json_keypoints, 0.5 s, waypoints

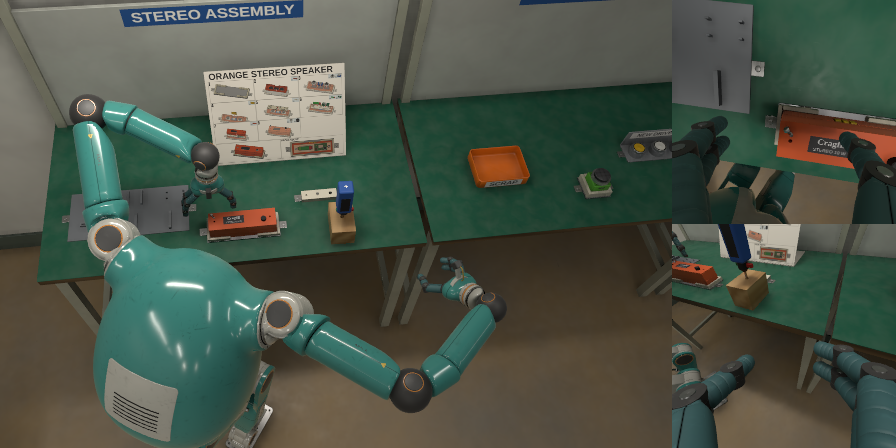R 428 -506 128, 47 66 -58, 82 -57 0, 62, tips 0 -40 145, 12 39 147, -12 39 147. L 363 151 99, -5 7 -100, 58 -81 -8, 118, tips 0 68 146, 12 -67 147, -12 -67 147. Base. Camera -384 -491 1591, 49 17 -86, 40 -91 5
{"right": {"points": [371.6, -585.7, 198.4, 394.2, -482.5, 128.3, 461.2, -529.4, 128.5], "thumb": [0.0, -39.9, 145.2], "index": [11.5, 39.0, 146.5], "middle": [-11.5, 38.9, 146.5]}, "left": {"points": [368.9, 143.3, 218.9, 403.1, 95.7, 93.5, 322.8, 207.3, 105.1], "thumb": [0.0, 68.4, 146.0], "index": [11.5, -66.9, 147.0], "middle": [-11.5, -66.5, 147.3]}, "base": [0.0, 0.0, 0.000]}

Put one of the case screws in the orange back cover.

{"right": {"points": [371.6, -585.7, 198.4, 394.0, -482.4, 128.3, 461.3, -529.5, 128.5], "thumb": [0.0, -40.1, 145.2], "index": [11.5, 38.9, 146.5], "middle": [-11.5, 38.8, 146.5]}, "left": {"points": [368.4, 143.4, 200.6, 392.5, 109.8, 76.6, 332.3, 193.4, 85.4], "thumb": [0.0, 53.4, 145.9], "index": [11.5, -44.3, 145.6], "middle": [-11.5, -46.0, 146.9]}, "base": [0.1, 0.0, 0.000]}
